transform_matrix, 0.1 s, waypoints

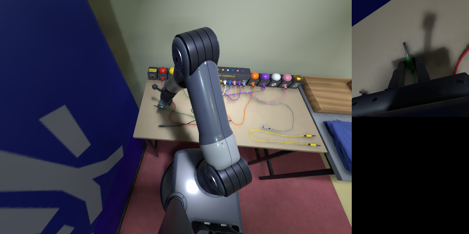R 452 297 15, 7 34 -94, 98 -21 -1, 24. Base. Head 5 62. Camera 5 160 729, 47 4 -88, 9 -100 0
matrix: 0.197 0.978 0.066 0.452 0.917 -0.207 0.340 0.297 0.347 -0.006 -0.938 0.015; gripper: 0.024
base: 0.000 0.000 0.000
head: 0.087 1.080

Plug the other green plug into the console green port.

matrix: 0.207 0.976 0.070 0.452 0.917 -0.218 0.335 0.297 0.342 -0.005 -0.940 0.013; gripper: 0.000
head: 0.083 1.077
